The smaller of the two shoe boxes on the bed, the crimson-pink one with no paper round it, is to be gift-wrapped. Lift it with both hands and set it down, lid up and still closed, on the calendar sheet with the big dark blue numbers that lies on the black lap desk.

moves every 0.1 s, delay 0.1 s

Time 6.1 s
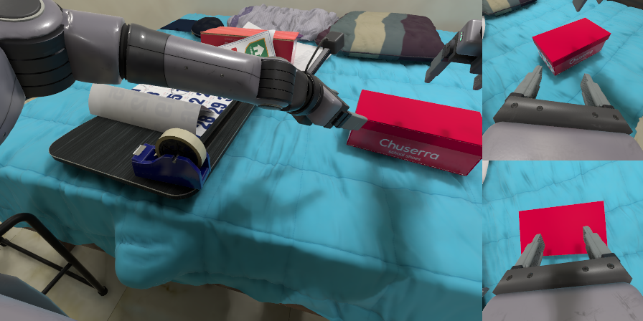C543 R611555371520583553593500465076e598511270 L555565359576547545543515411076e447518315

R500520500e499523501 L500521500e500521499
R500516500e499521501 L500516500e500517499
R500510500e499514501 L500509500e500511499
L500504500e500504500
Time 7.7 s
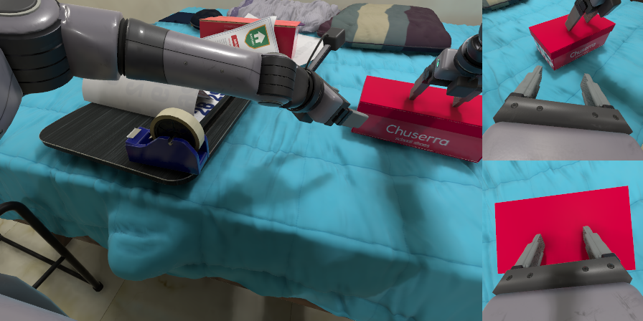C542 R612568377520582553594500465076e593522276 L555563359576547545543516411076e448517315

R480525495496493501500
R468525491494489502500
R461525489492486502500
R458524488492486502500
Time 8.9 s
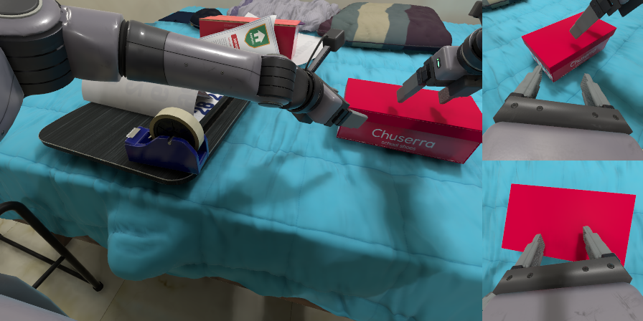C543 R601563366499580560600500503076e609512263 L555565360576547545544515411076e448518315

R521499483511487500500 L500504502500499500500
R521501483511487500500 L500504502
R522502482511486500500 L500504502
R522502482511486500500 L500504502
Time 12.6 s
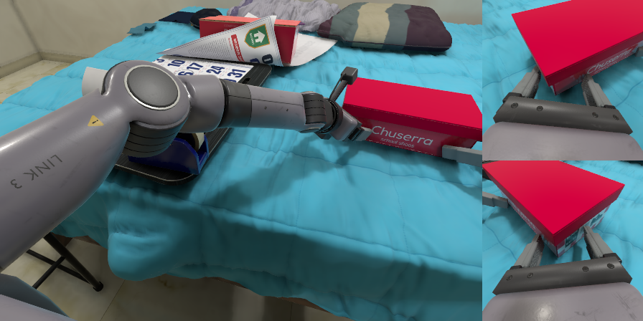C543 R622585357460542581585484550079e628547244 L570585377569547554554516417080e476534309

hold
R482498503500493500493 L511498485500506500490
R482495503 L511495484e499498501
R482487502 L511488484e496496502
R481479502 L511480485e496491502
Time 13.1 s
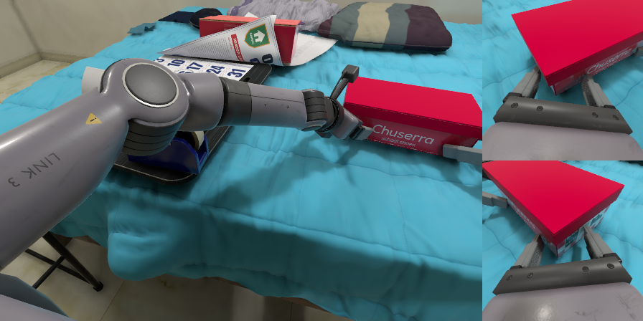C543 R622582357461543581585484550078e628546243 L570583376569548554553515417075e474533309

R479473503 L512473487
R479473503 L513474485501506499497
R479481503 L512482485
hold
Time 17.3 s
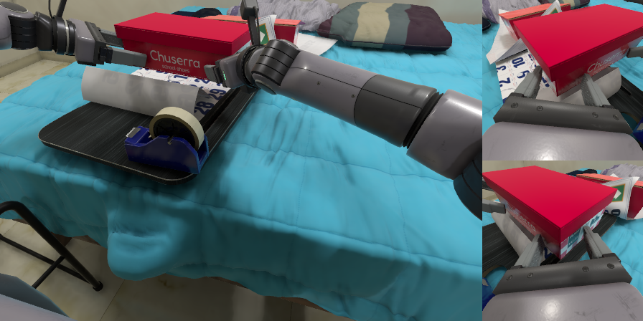C543 R491555385460533586587485547077e559537283 L439555401573540555554516417076e396523300

R480531494 L517533493e505521507
R483527494 L520529493
R482522494 L519524493
R482517493 L519518493
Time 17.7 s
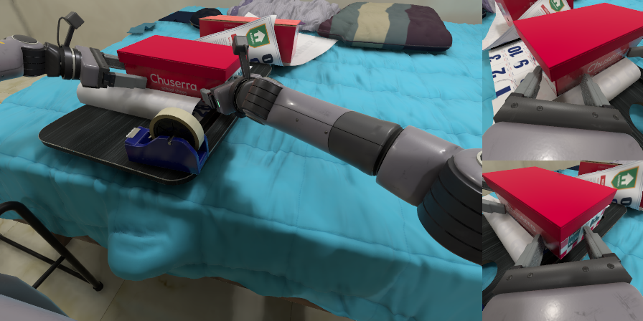C543 R490569385460532586587485547077e557545283 L437569401573541555554516417076e396530301

R483513494 L520514493
R483511494 L520513494
R483508494 L520511494
R483505493 L520506493
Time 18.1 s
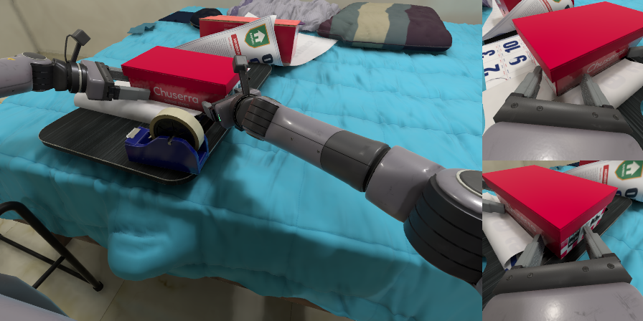C543 R490575386460531586587483546077e556550282 L437575402573541555554516417075e397533302

R483505493
hold
hold
R488504491499493500518 L515501495500508500519
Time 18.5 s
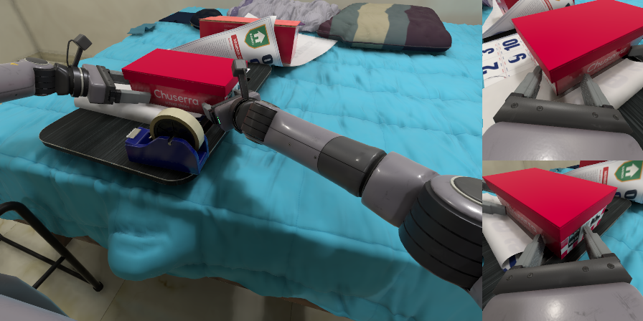C543 R490575386460530587587483546076e556550282 L437576402573540556554516417076e397534302

R493503488 L510500496
R497502486 L504500496
R501500484 L497498495
R511492485 L485490494
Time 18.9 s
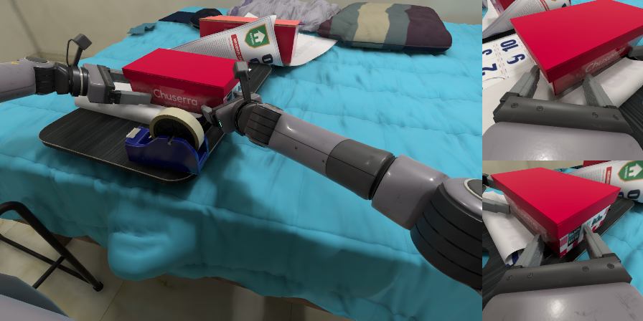C543 R489575382456530585585483550094e563552282 L438575401576540551550516415094e398534303

R511483482499499500500 L482481491
R509472483 L483471490
R508465485e523478501 L486463491
R507459487e518473502 L489457491
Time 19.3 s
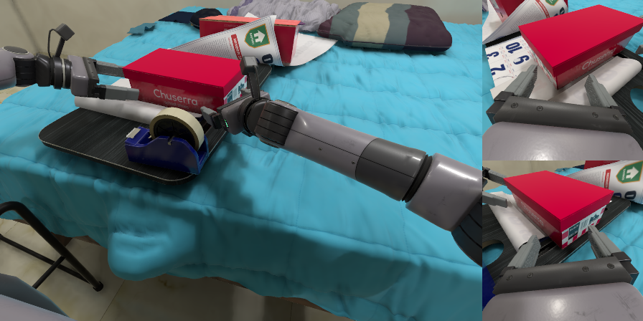C543 R493567375455531584584483551094e574547282 L431566397576540551548516414094e393529299

R506459489e514474501 L490458492
R505464491e511477500 L491464494
R504473493 L493473496
R502486496 L496485498
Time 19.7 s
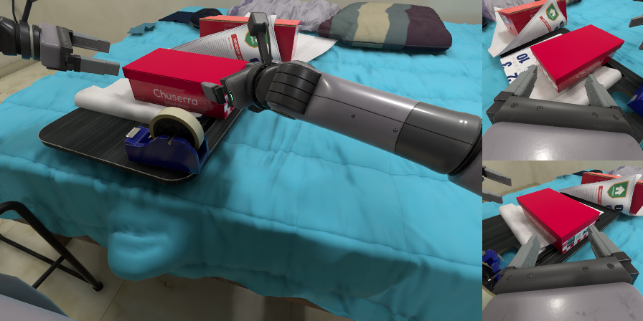C543 R496551370455531584584483551094e579537282 L427550395576540550548516414094e390523295

L499494499
hold
L500500500
hold
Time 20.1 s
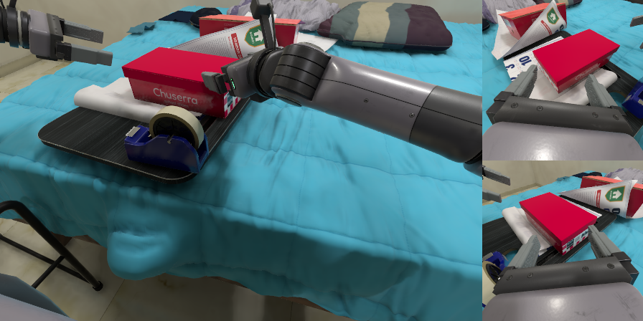C543 R496548370455531584584483551094e579536282 L426547394576540550548516414094e390523295

hold
hold
hold
hold
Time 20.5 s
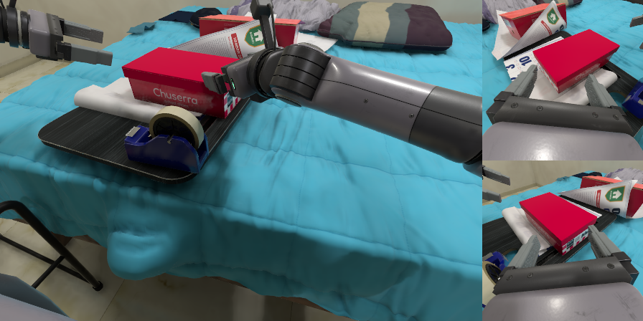C543 R496548370455531584584483551094e579536282 L426547394576540550548516414094e390523295

hold
hold
hold
hold
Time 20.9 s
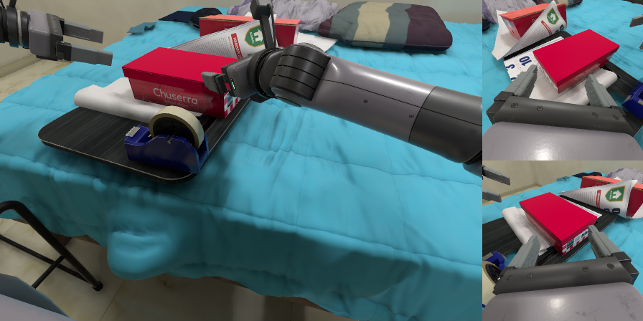C543 R496548370455531584584483551094e579536282 L426547394576540550548516414094e390523295

done
